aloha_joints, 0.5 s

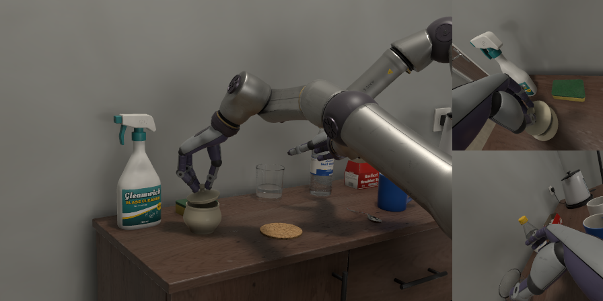R joints -5 35 106 65 -68 29, 609 -375 159, 91 -16 -39, -18 -98 -1, 94, tips 16 -4 137, 28 106 138, 5 107 138, -17 107 134. L joints -31 72 39 -46 57 68, 722 -59 115, 0 -13 -99, -95 -32 4, 10, tips 17 -38 136, 24 -67 138, 5 -62 137, -13 -59 134. Camera 4 984 465, 52 -83 -21, -84 -54 2
[-0.542, 1.259, 0.684, -0.810, 0.993, 1.190, 0.10, 0.017, -0.038, 0.136, 0.024, -0.067, 0.138, 0.005, -0.062, 0.137, -0.013, -0.059, 0.134, -0.084, 0.619, 1.850, 1.126, -1.179, 0.506, 0.89, 0.016, -0.004, 0.137, 0.028, 0.106, 0.138, 0.005, 0.107, 0.138, -0.017, 0.107, 0.134]

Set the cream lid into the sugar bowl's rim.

[-0.545, 1.219, 0.882, -1.002, 0.905, 1.365, 0.00, 0.019, -0.053, 0.131, 0.023, -0.054, 0.133, 0.005, -0.058, 0.135, -0.013, -0.059, 0.134, -0.084, 0.619, 1.850, 1.126, -1.179, 0.507, 0.89, 0.017, -0.004, 0.137, 0.028, 0.107, 0.138, 0.005, 0.108, 0.138, -0.017, 0.106, 0.134]
